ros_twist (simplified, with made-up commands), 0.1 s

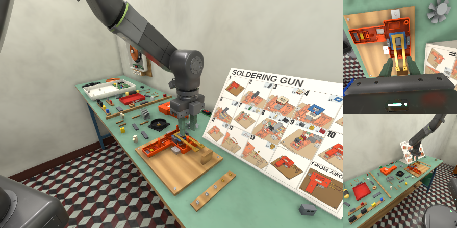R 498 -340 95, 0 0 -100, 83 -55 0, 38. Base. Camera 51 -460 402, 82 33 -47, 34 -94 -5

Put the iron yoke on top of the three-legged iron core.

twist: {linear: {x: 0.000, y: 0.000, z: 0.000}, angular: {x: 0.00, y: 0.00, z: 0.00}}
gripper: {position: 0.038}
cmd_vel: {linear: {x: 0.096, y: 0.138}, angular: {z: -0.26}}
